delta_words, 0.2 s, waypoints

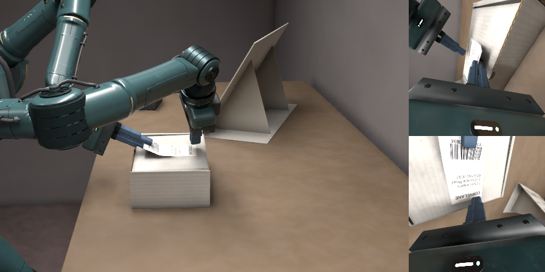R -20 394 1193, -5 85 52, -26 -51 82, 0. L -124 401 1181, 91 42 5, -42 91 -2, 0. Base. Camera 500, 0 31 95, 100 0 0

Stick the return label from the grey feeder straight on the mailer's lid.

R left 1 down 15 away 1 tipaway 0 L up 1 tipaway 0 open 15 B500500500
